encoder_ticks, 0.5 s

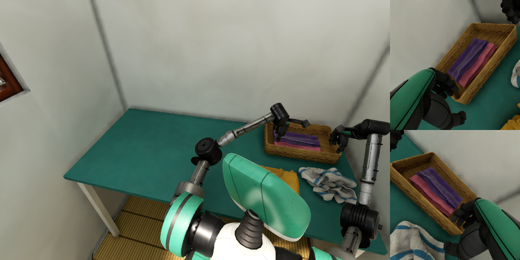R joints 101 21 -21 60 43 -99 -10, 721 -245 1002, 0 -1 -100, 92 38 0, 40, tips 15 19 125, 21 74 125, 4 74 125, -13 75 122, -27 77 109. L joints 119 11 -67 65 62 -90 41, 683 -8 1004, 0 0 -100, -99 14 0, 39, tips 15 -20 124, 21 -74 125, 4 -74 125, -12 -75 122, -28 -77 109. Torso joints 98. Base. Camera -153 1 1651, 68 39 -62, 47 -88 -4
3202,2288,1810,2726,2535,917,1932,40,15,19,125,21,74,125,4,74,125,-13,75,122,-27,77,109,3404,2168,1290,2783,2750,1029,2517,39,15,-20,124,21,-74,125,4,-74,125,-12,-75,122,-28,-77,109,98,0,0,2048

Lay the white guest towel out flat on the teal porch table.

3184,2298,1803,2750,2492,926,2008,40,15,19,125,21,75,125,4,74,125,-13,74,122,-27,76,109,3404,2168,1290,2783,2749,1029,2517,39,15,-20,124,21,-73,125,4,-74,125,-12,-74,121,-28,-77,109,98,0,0,2048
